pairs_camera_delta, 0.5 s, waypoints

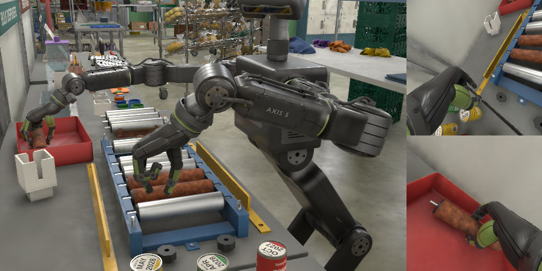R -549 18 1428, -13 95 27, -90 -1 -43, 38, tips 15 20 124, 24 73 125, 7 72 125, -10 42 56, -22 41 51. L -83 95 786, -1 95 32, 98 7 -18, 10, tips 15 -29 124, 15 -64 125, 6 -44 74, -10 -41 66, -22 -39 60. Base. Camera 1457, 0 -95 -32

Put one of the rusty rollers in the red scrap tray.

R: position x=+0 y=+9 z=+2 rotation rx=+0.0 ry=+0.0 rz=+0.1 grip=-14 thumb thumb_x=+0 thumb_y=+22 thumb_z=-5 index index_x=+0 index_y=-10 index_z=-2 middle middle_x=+0 middle_y=-12 middle_z=-3 ring ring_x=+0 ring_y=+1 ring_z=-1 little little_x=+1 little_y=-1 little_z=+1 | L: position x=+1 y=+0 z=+0 rotation rx=-0.3 ry=+0.2 rz=-0.3 grip=-1 thumb thumb_x=+0 thumb_y=+0 thumb_z=+0 index index_x=+0 index_y=+0 index_z=+0 middle middle_x=+0 middle_y=+0 middle_z=+0 ring ring_x=+0 ring_y=+0 ring_z=-2 little little_x=+0 little_y=+0 little_z=+0 | base forward=+0 left=+0 turn_left=+0.0
